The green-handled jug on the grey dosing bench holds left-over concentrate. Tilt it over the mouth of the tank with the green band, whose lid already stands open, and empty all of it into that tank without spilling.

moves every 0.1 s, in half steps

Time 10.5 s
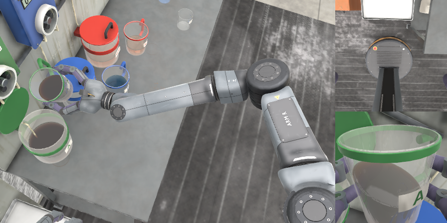C562 R429726383404513527519458589094t522443676i522556676m478553676r478446676e583660356 L460679251500600500529500596151t522588676i522412676m478412676r478588676e467631147

R499500496510500500500
R501502494520500498500
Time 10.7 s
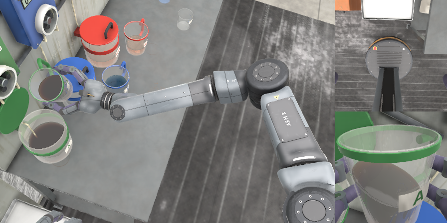C562 R429726383405512527519455587094t522443676i522556676m478553676r478446676e583660356 L460679251500600500529500596151t522588676i522412676m478412676r478588676e467631147

R500504492525500495500
R498502490527500494500
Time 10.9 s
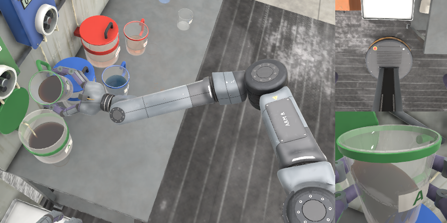C562 R429727382405512528518447583094t522443676i522556676m478553676r478446676e582660356 L460679251500600500529500596151t522588676i522412676m478412676r478588676e467631147

R497504488525500495500
R499504488523500495500
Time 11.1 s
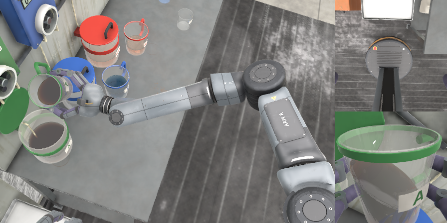C562 R428728381405511529517438577094t522443676i522556676m478553676r478445676e581661356 L460679251500600500529500596151t522588676i522412676m478412676r478588676e467631147

R500500490522500495500t500531496i500456492m500457491r500544491
R500500492520500496500
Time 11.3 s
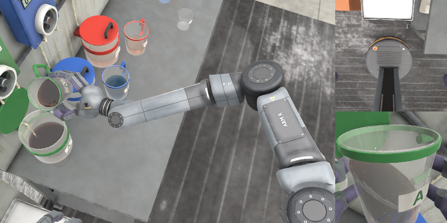C562 R428728380405510530515432572093t522443676i522556676m478553676r478446676e581661356 L460679251500600500529500596151t522588676i522412676m478412676r478588676e467631147

R500500492518500496500
R500500492516500497500
